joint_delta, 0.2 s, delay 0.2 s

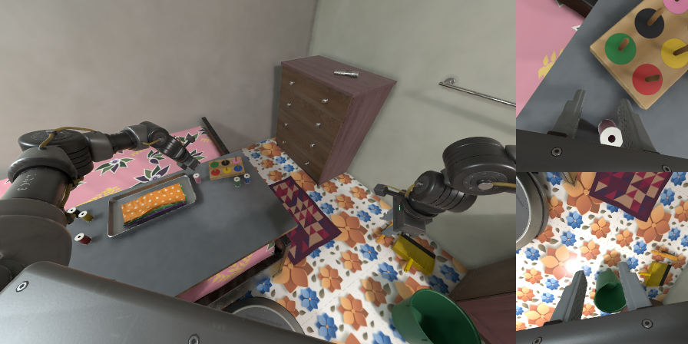R joints 106 48 -115 125 -73 -6 86, 452 -323 898, 12 -2 -99, 97 -20 12, 40. L joints 79 51 -101 72 -45 1 85, 649 427 793, 37 -19 -91, -46 -89 0, 41. Torso joints 703. Base. Head 12 47. Camera 129 17 1399, 67 15 -73, 21 -98 0

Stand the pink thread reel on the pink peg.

R497500499498502498498500 L518571489628499463534502 T502
